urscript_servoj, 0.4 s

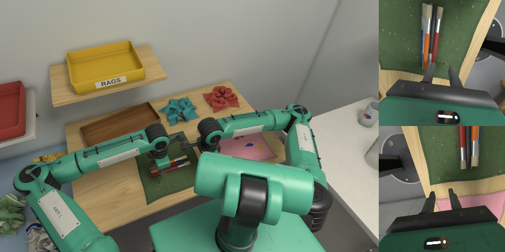R joints 78 40 -75 131 87 -101 0, 413 -126 76, 1 0 -100, 100 -1 1, 35. L joints 88 27 -87 118 89 -93 0, 459 47 74, 1 0 -100, -100 0 -1, 35. Torso joints 618. Base. Camera -68 157 921, 61 -27 -74, -39 -92 1
servoj([1.3563, 0.6906, -1.3150, 2.2805, 1.5109, -1.7630, -0.0004]) # right
rq_move(175) # right
servoj([1.5404, 0.4790, -1.5203, 2.0534, 1.5533, -1.6181, -0.0018]) # left
rq_move(174) # left
set_torso([0.618])
set_base([0.000, 0.000, 0.0000])

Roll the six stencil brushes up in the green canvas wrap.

servoj([1.3214, 0.5798, -1.3694, 2.2703, 1.4371, -1.7520, 0.0940]) # right
servoj([1.5027, 0.5621, -1.5376, 2.2228, 1.5215, -1.6090, 0.0842]) # left
set_base([0.000, 0.000, 0.0002])
